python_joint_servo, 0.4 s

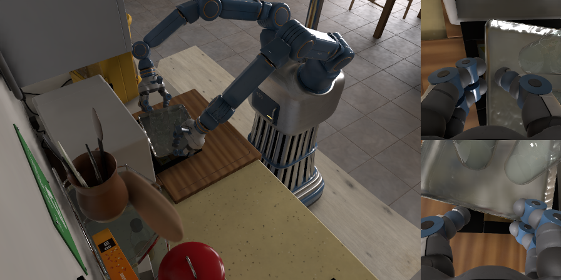R joints 2 63 -13 53 37 64 -30, 657 -114 81, 13 65 -75, 98 2 18, 50, tips 0 -37 116, 15 36 117, -18 36 117. L joints -5 53 -12 78 38 19 48, 699 130 90, 57 -32 -76, -15 -95 28, 8, tips 0 16 116, 15 -15 118, -14 -15 117. Torso joints 205. Camera 1062 863 988, -38 -57 -73, -83 56 0
right.servo_j([0.035, 1.104, -0.224, 0.929, 0.646, 1.121, -0.531])
right.gripper.move(0.050)
right.move_thumb(0.000, -0.037, 0.116)
right.move_index(0.015, 0.036, 0.117)
right.move_middle(-0.018, 0.036, 0.117)
left.servo_j([-0.081, 0.917, -0.204, 1.354, 0.663, 0.325, 0.830])
left.gripper.move(0.008)
left.move_thumb(0.000, 0.016, 0.116)
left.move_index(0.015, -0.015, 0.118)
left.move_middle(-0.014, -0.015, 0.117)
torso.move(0.205)

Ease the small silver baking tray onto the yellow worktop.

right.servo_j([0.013, 1.102, -0.214, 0.944, 0.653, 1.108, -0.525])
right.gripper.move(0.052)
right.move_middle(-0.004, 0.041, 0.117)
left.servo_j([-0.068, 0.907, -0.182, 1.368, 0.670, 0.329, 0.818])
left.gripper.move(0.000)
left.move_middle(-0.016, 0.006, 0.102)
